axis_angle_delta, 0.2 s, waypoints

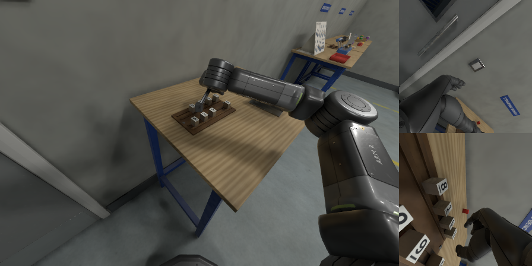R 669 -337 66, 28 -74 -61, 93 36 0, 28, tips 15 17 124, 15 77 126, 6 44 74, -10 40 66, -22 40 59. L 416 148 349, 64 -76 -5, -73 -63 25, 96, tips 15 12 123, 21 -106 124, 4 -106 125, -13 -107 122, -28 -104 102. Base. Camera 205 -35 348, 62 -33 -71, -38 -92 10

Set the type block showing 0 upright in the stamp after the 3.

right position: 0.0 0.0 -1.4; gripper: 2.3; thumb: 0.0 0.5 0.0; index: 0.0 -0.5 0.0; middle: 0.0 0.0 0.0; ring: 0.0 0.0 0.0; little: 0.0 0.0 -0.1
left position: 0.0 0.0 0.0; rotation: -1.00 0.03 0.02 0.1
